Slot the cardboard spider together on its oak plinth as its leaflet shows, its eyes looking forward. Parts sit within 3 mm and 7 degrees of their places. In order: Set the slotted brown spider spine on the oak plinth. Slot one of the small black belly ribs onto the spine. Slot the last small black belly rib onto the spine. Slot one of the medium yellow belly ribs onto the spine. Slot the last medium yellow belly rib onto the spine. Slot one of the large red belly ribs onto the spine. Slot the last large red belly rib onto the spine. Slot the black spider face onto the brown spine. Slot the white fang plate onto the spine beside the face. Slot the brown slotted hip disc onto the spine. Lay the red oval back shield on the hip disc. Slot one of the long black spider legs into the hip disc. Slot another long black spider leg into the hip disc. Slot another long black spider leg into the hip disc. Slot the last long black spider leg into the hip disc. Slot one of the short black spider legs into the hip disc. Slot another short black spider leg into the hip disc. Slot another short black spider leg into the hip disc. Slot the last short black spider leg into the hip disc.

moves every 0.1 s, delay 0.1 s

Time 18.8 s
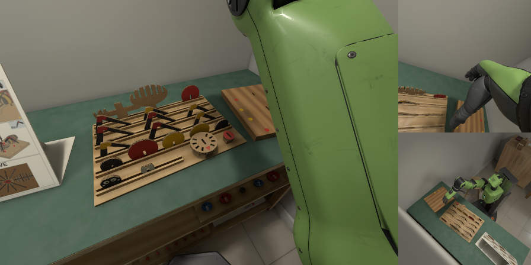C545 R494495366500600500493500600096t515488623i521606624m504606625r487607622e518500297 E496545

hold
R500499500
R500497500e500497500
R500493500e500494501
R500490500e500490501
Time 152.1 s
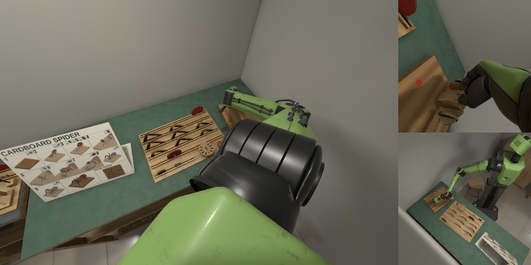C558 R555669409561576521471497596012t515533624i523560625m506560625r490540565e569598320 E448558

R498500500 B500500568
B500500570
B500500566
B500500557
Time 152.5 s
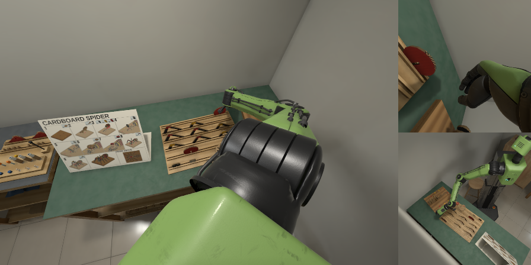C559 R555669409562576521471497596012t515533624i523560625m506560625r490540565e569599320 E448558

B500500545
B500500531
R502500499 B500500515
R503500499
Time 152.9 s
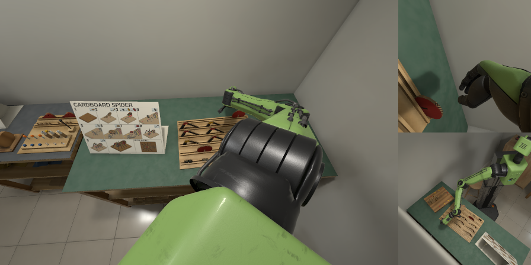C559 R555669409562576521471497596012t515533624i523560625m506560625r490540565e569599320 E448558

hold
hold
hold
hold
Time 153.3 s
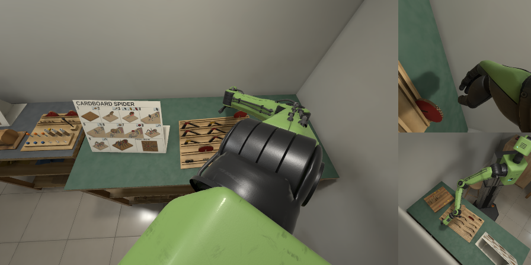C559 R556669409562576521471497596012t515533624i523560625m506560625r490540565e569598320 E448558

R501496494500504499500t500496500i500504500m500504500
R503492488501508498500
R503490485501510498500
R503490484501510498500
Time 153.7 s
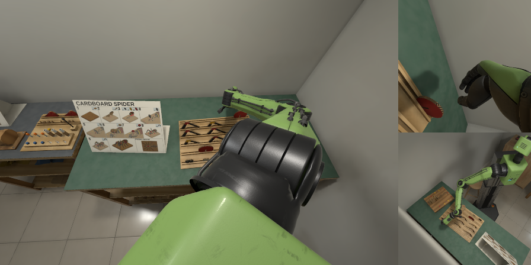C559 R556667406564575518477497597017t515531624i523563625m506563625r490540565e570597320 E448558

R502492486501509498500
R502494489501507498500
R501496494
hold
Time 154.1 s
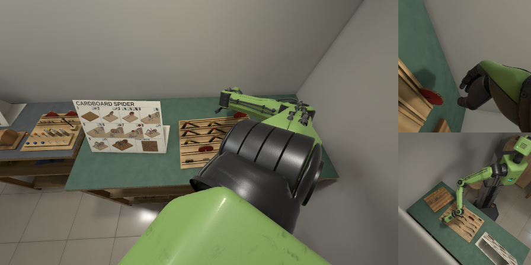C559 R558663400567573510489496599020t515529624i523564625m506564625r490540565e572596320 E448558

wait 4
R499500500
hold
hold
hold
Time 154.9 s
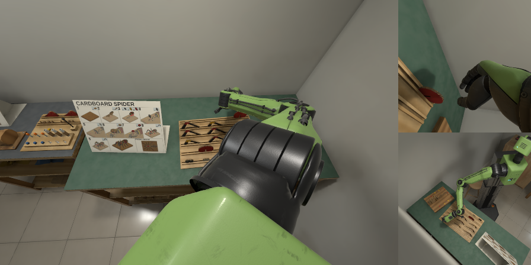C559 R557663400568573510490496599020t515529624i523564625m506564625r490540565e572596320 E448558

R500503499
R500509499e499510500
R499517500e500519500
R499523500e499525500
R500523501e499524500
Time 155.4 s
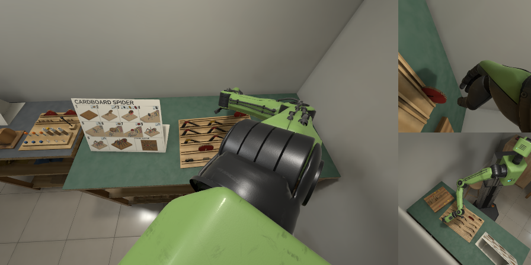C558 R558663400568573510490496599020t515529624i523564625m506564625r490540565e572596320 E448558

R500519500e499520500
R499511500e498512500
hold
R500500499
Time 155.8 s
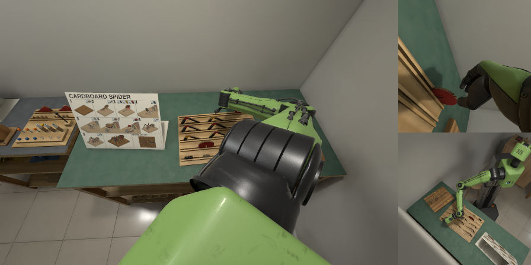C559 R557663400568573510490496599020t515529624i523564625m506564625r490540565e572596320 E448558

hold
hold
hold
R500511501498500502500
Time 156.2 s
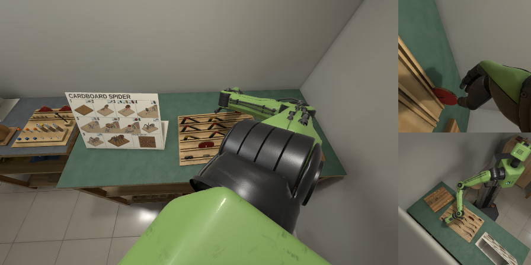C559 R557663400568573510490496599020t515529624i523564625m506564625r490540565e572596320 E448558

R501522502496501503500
R501523501496500503500
R500516500498499503500
R500508500
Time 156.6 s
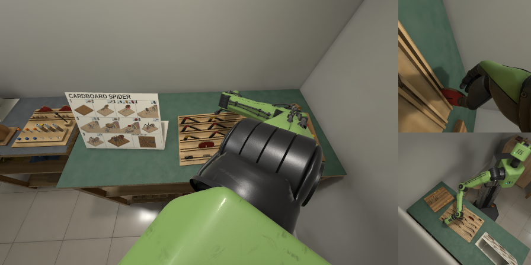C559 R558671400565576506490500600020t515529624i523564625m506564625r490540565e569601318 E448558

R500503499
hold
hold
Rt500505500i500496500m500497500
Rt500506500m500496500
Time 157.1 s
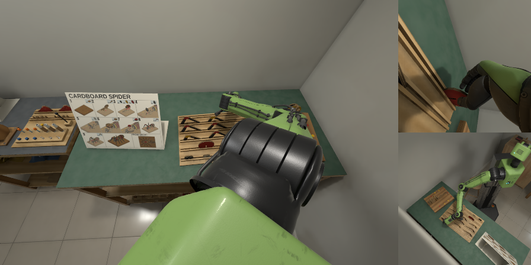C559 R558672400564577506490500600020t515529624i523564625m506564625r490540565e568602318 E448558

Rt500506500i500495500m500496500
Rt500505500i500495500m500496500
Rt500505500i500495500m500496500
Rt500505500i500495500m500496500
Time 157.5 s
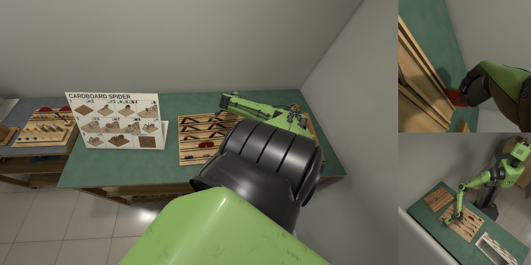C559 R558672400564577506490500599008t515536625i524559625m506559625r490540565e568602318 E448558

Rt500505500i500495500m500496500
Rt500502499i500499499m500499500
Rt501507498i499497499m500498499
Rt501511496i499496498m500497498r500500497
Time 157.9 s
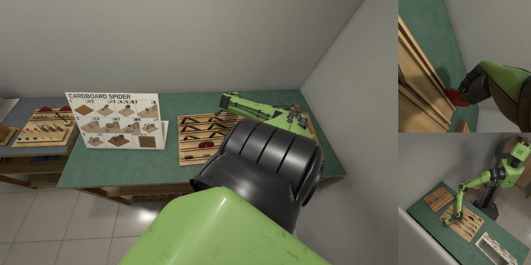C558 R558672400564577506490500599003t515538625i524556626m506556626r490540565e568602318 E448558

Rt501513495i499494497m499495497
Ri499494498r500500497
Rt501512496i498493498m499494498r500500497
hold
